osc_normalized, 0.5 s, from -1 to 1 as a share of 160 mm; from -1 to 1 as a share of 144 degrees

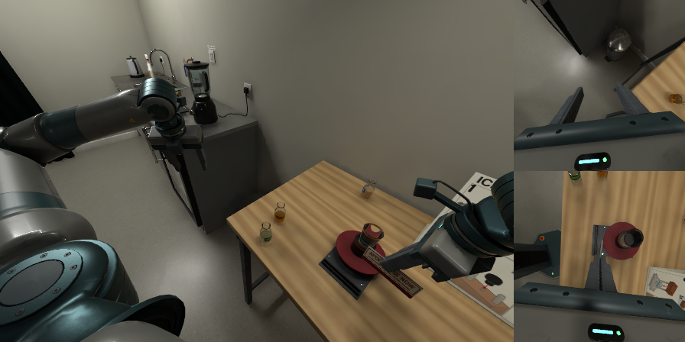R 449 -83 172, 10 24 -97, 93 -38 0, 2. L 429 508 209, 28 21 -94, 60 -80 0, 77. Base. Head 33 38. Camera 128 53 579, 66 43 -61, 54 -84 0

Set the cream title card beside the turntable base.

[0.000, -0.010, -0.001, 0.000, 0.000, 0.000, 0.99, 0.000, -0.010, 0.004, 0.000, 0.000, 0.000, -0.20, 0.036, 0.263, 0.026, 0.000, 0.000]
